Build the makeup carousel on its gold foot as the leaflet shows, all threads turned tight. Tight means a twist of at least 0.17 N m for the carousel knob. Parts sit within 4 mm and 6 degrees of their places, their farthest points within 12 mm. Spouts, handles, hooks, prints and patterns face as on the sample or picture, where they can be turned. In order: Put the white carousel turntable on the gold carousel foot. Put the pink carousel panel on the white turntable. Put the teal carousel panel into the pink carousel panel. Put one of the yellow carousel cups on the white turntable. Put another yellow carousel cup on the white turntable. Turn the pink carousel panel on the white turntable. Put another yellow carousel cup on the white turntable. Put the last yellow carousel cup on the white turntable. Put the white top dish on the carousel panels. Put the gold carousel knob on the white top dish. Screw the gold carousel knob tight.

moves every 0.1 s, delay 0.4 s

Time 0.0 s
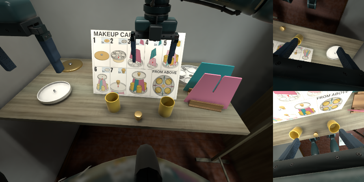C544 R513553342500600500600500494110e576510302 L442538309501600501400501507110e387487257 E504544

hold
R500498500 L500498500
R500494500e500494500 L500494500e500494500
R500489500e500488500 L500488500e500488500
R500484500e500483500 L500483500e500483500
R500479500e500480500 L500479500e500480500
R500474500e499477500 L500474500e501477499
R500475500e499477500 L500475500e501478499
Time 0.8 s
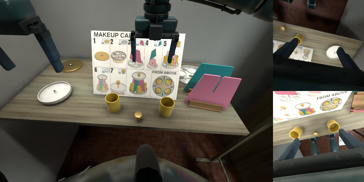C544 R513552342500600500600500494110e576510301 L442537309501600501400501507110e387488257 E504544

R500478500e500479500 L500479500e500479500
R500480500e500479500 L500481500e500479501
R500479500e500479500 L500480500e500479500
R500479500e500480500 L500479500e500480500
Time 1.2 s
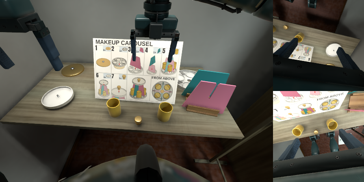C544 R513551342500600500600500494110e576510301 L442536309501600501400501507110e388488257 E504544

R500481500e500480500 L500480500e500480500
R500480500e500479500 L500480500e500480500
R500479500e500480500 L500480500e500480500
R500480500e500481500 L500481500e500480500
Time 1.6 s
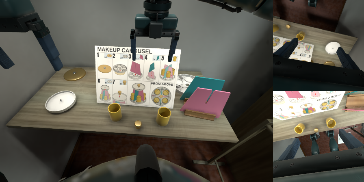C544 R513551342500600500600500494110e575510301 L442536309501600501400501507110e388488257 E504544

R500482500e500481500 L500482500e500481500
R500482500e500481500 L500481500e500481500
R500480500e500480500 L500480500e500480500
R500480500e500480500 L500480500e500480500
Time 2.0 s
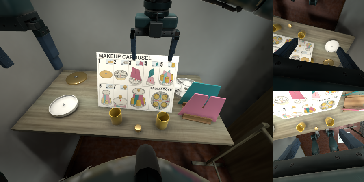C544 R513551342500600500600500494110e575510301 L442536309501600501400501507110e388488257 E504544

R500480500e500480500 L500481500e500480500
R500481500e500481500 L500481500e500480500
R500484500e501482501 L500484500e499481501
R500489500e502485501 L500489500e498484501
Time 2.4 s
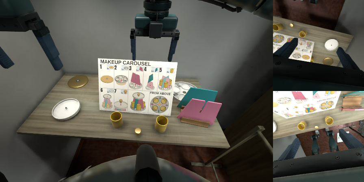C544 R513551342500600500600500494110e575510301 L442536309501600501400501507110e388488257 E504544

L500495500
hold
hold
hold
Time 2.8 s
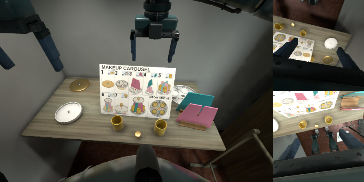C544 R513552342500600500600500494110e575510302 L442537309501600501400500507110e388488257 E504544

hold
R500499500
B501499496
L500500500 B504497488
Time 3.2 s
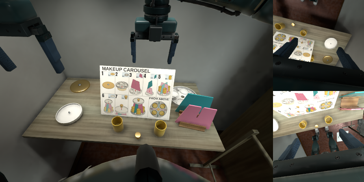C544 R513553342500600500600500494110e576510302 L442538309501600500400501507110e387487257 E504544

B508494477
B512490467
B515487457
B517485449
B520483441
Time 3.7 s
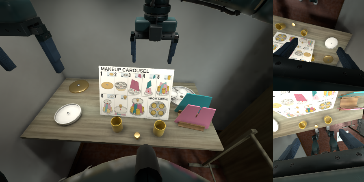C544 R513553342500600500600500494110e576510302 L442538309501600501400501507110e388487258 E504544

B522481435
B524479429
B525478425
B525477422
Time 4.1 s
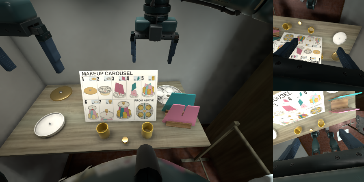C544 R513553342500600500600500494110e576510302 L442538309501600501400501507110e387487257 E504544

B525476421
B526476420
B526476421
B525478425
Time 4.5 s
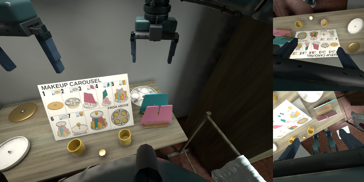C544 R513553342500600500600500494110e576510302 L442538309501600500400501507110e387487257 E504544

B524479428
B522481434
B520483441
B517485448
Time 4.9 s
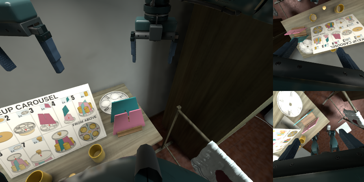C544 R513553342500600500600500494110e576510301 L442538309501600500400501507110e387487257 E504544

B514487456
B511490467
B509493476
B505497486
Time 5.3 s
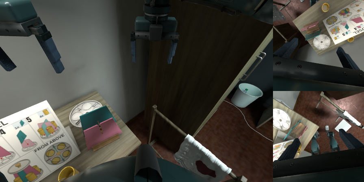C544 R513553342500600499600500494110e576510301 L442538309500600500400500507110e387487257 E504544

hold
hold
hold
hold
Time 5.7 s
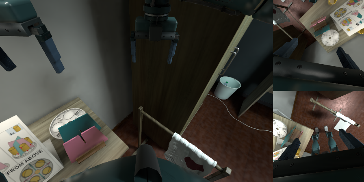C544 R513553342500600500600500494110e575510302 L442538309500600500400500507110e387487257 E504544

hold
E506501
E527505
E558510
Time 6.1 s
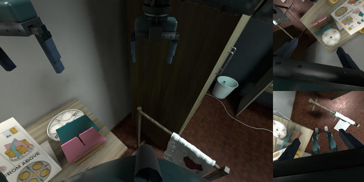C544 R513553342500600500600500494110e576510302 L442538309501600501400501507110e388487257 E504544

E588516
E603518
E597517
E571512
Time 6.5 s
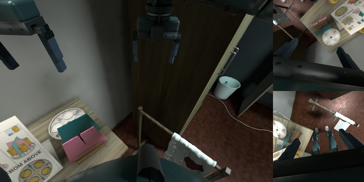C544 R517553342500600500600500491110e578510299 L444538311501600501400501510110e388487261 E506545

hold
hold
hold
hold
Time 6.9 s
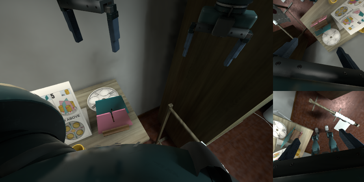C548 R558551328500600500588500453110e598508265 L479536327501600500412501547110e408486302 E528549

hold
hold
hold
hold
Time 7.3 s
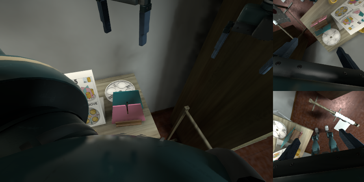C550 R571551319500600500581500442110e602508252 L493536330501600500419501559110e419486314 E536550

L499500501500499500500
L497499503500498499500
L494498506501497499500e494502496
L492498508501496498500e492501494
L490498509501495498500e490502494
L488498511500493498500e489504494
L486498513500492497500e487506493
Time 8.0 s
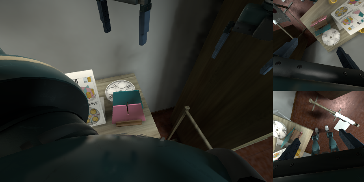C550 R571551319500600500581500441110e602508252 L492536330501600500418501558110e418486315 E536550

L484498514501492496500e484508492
L482498514501491496500e483509491
L480499515500490496500e483511491
L478501516499490495500e482512491
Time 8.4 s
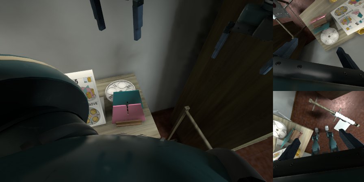C550 R571551319500600500581500441110e602508252 L488535334504600501414503551110e414487312 E536550

L477503516499490494500e481515491
L477505515499490494500e481518492
L477507514498489494500e483518492
L478509514497489494500e483520493
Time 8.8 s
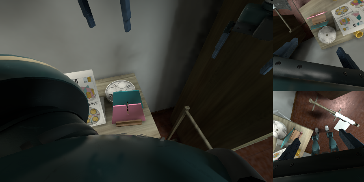C550 R571551319500600500581500441110e602508252 L480534340510599503408509539110e407491309 E536550

L479512514497491493500e484523495
L481515513496492493500e486525497
L484518512496492494500e488526499
L487520511495493494500e490527501
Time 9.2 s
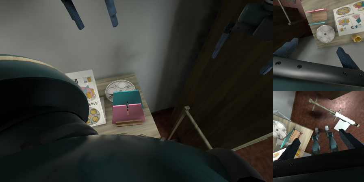C550 R571551319500600500581500441110e602508252 L470536347520598502405519524110e399499305 E536550

L491522510495494494500e492527503
L495524510495495495500e495529507
L499525509494497495500e498527509
L503525508494498496500e501525511
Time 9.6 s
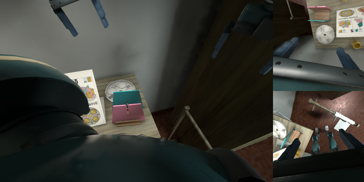C550 R571551319500600500581500441110e602508252 L462542353530595500405530510110e393510304 E536550

L508524507495499497500e503524513
L511524507496500498500e506523516
L514523506496502499500e508518517
L516521506496502500500e509513517
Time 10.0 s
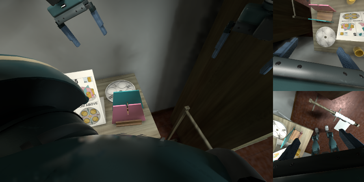C550 R571551319500600500581500441110e602508252 L460553357539592495408539500110e390522306 E536550

L517519506497503501500e511510517
L517517505498503502500
L517515505499504503500
L516512506500504504500e515505518
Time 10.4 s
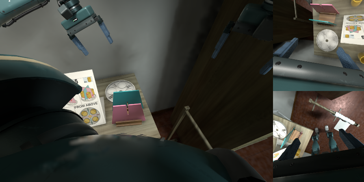C550 R571551319500600500581500441110e602508252 L464563361542590488409542498110e393532312 E536550

Re500498500 L514510506501503505500e514496515
Re499499500 L512509506501503506500e514491514
L511506508503503507500e516489514
L509505510503503509500e516487514
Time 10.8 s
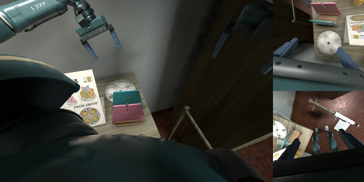C550 R571551319500600500581500441110e602508252 L472570363539591483408539501110e398535320 E536550

L506502510504503509500e514486511
L502502509504502508500e511487508
L500499509504501507500e508486505
L498498509504500507500e509485505
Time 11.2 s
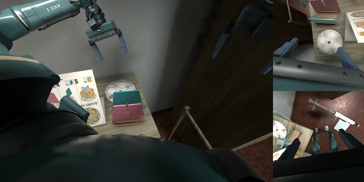C550 R571551319500600500581500441110e602507252 L477574366531594483405532505110e404534326 E536550

L497497510504500507500e508487504
L496496510504500507500e507488503
L494496509504500506500e505488501
L494496508504499505500e504488500
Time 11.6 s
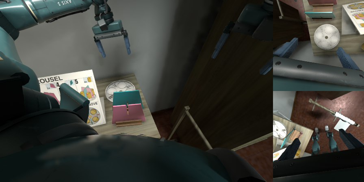C550 R571551319500600500581500441110e602507252 L479575370518597487402520510110e409528330 E536550

L494496507504499505500e503491500
L495496506503499504500e503491500
L495496505502499503500e503492500
L496497505502499502500e502494500
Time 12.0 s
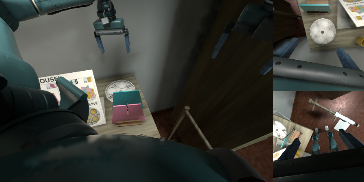C550 R571551319500600500581500441110e602507252 L477573374508599493401509511110e412522331 E536550

L498498503502500502500
L499499501
hold
hold
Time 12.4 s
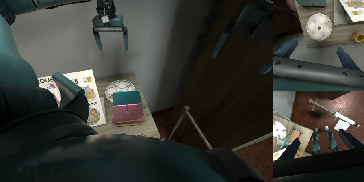C550 R571551319500600500581500441110e602507252 L475571377503600498400503509110e413518331 E536550

R504502493500503500460 L500509500500500500464
R509504484499507501460 L501519499e499511502
R516508473498511502460 L502531499e499519504
R521511465497515502460 L502540499e500522505
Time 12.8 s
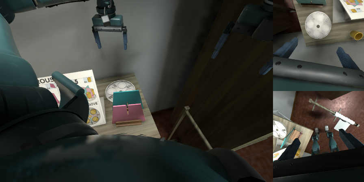C550 R571551319500600500581500441110e602507252 L474571377501600500400501509110e414518331 E536550

R523513460497517502460 L502547499
R523515459498517503460 L503549499
R524516459498518503460 L502549501500499500500
R525517459497518503462 L501550502e508515507
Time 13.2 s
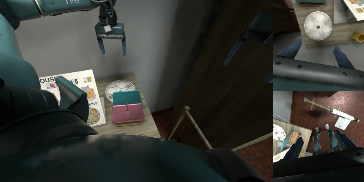C550 R576554311498600498573500432086e607508246 L474581377501600500400501509086e414522332 E536550

R524518460497518503500 L500550502
R523519462498518503500 L499550501
R523520462499518503500 L499550501
R523520462499518504500 L499549501
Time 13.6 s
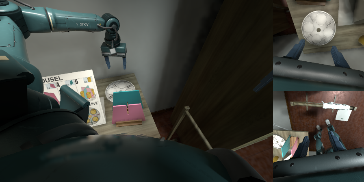C550 R586560293494600496552500415050e619512229 L476602378500600499400501508074e415528335 E536550

R524520461499518504500 L499547501
R523520462499518503500 L499543501
R522519462499518503500 L499534500
R521518462499517504500 L499523500
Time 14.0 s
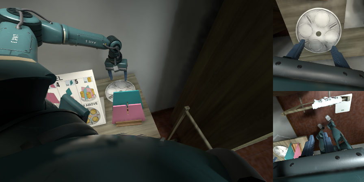C550 R596569276488599497527500404025e625519209 L476625378501600499400501508074e420535338 E536550

R521517459499518504500 L500512500
R520516459500518503500
R519515460501517503500 L500499500
R517514462501516503500
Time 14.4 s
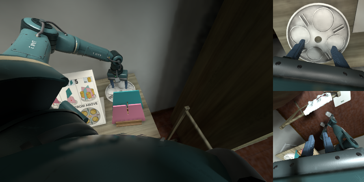C550 R606577260482598500500500400025e625527187 L475642378501600499400501508074e427541341 E536550

R512510470500512502500
R508506480500508501500
R505503490500504501500
hold
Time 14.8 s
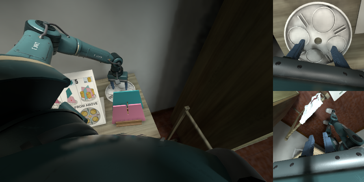C550 R615584242477597506474500404025e618534166 L475644378501600499400501508074e428543341 E536550

R500500500499500500500
hold
hold
L501508500501501501500
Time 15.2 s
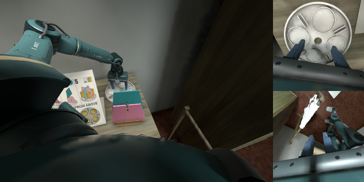C550 R618586234476597509464500407025e612537156 L475644378501600499400501508074e428543341 E536550

L502516500
L501518500
L500515500
L500508500
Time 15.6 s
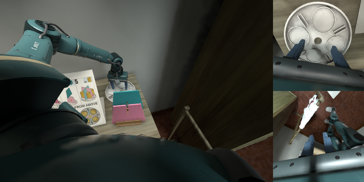C550 R618586234476597509464499407025e613537157 L475644378501600499400501508074e428543341 E536550

L500502500
hold
L500500500500500500483
hold
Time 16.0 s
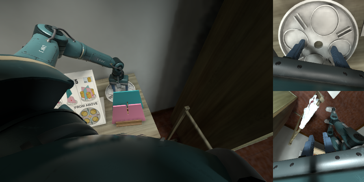C550 R618586234476597508464499407025e613537157 L476651378500600500400500509074e431546342 E536550

L500501500
hold
hold
hold
L500493500500500500493
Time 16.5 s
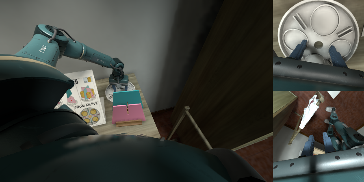C550 R618586234476597509464499407025e613537157 L476651378500600500400500509063e431547342 E536550

L500483500500499500500
L502470501500498499500
L504459501500497500500
L505453502500495500500
L506451502500493500500
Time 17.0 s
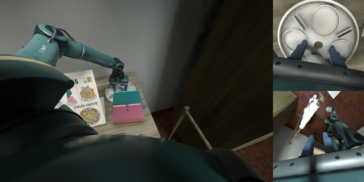C550 R618586234476597508464499407025e613537157 L476650378500600500400500509063e431546342 E536550

L505451501500493500500
L504451499500494500500
L503451499500494500500
L502451498500493500500
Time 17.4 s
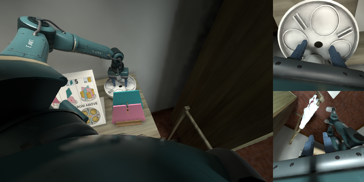C550 R618586234476597508464499407025e613537157 L477634379500600500400500504063e425539340 E536550

L501451497499493500500
L501451496499494500500e492487494
L500452494500494500500e494487495
L499453490500493500500
